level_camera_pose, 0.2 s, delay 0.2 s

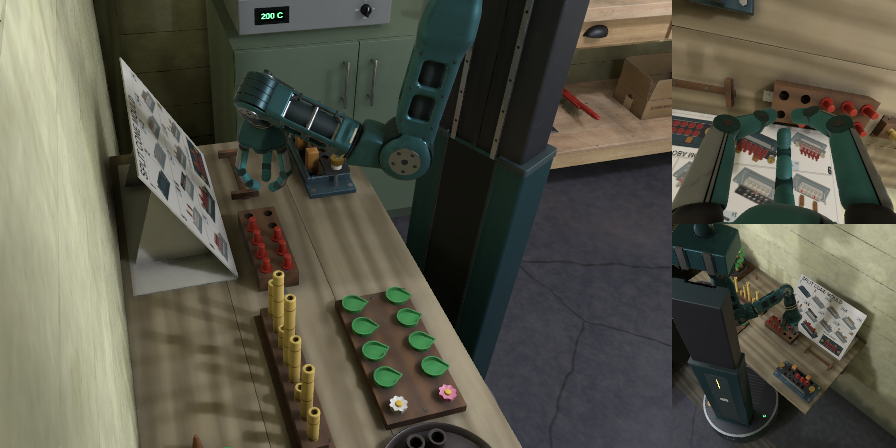R -94 801 1081, 1 100 1, -4 1 -100, 20, tips 0 -18 153, 16 9 152, -15 9 152. Base. Camera 1741, 4 64 77, 100 -6 0
R477700520501600501496501400020t500500500i500500500m500500500 B500500500

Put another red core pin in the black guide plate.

R471705509501600500510500400020
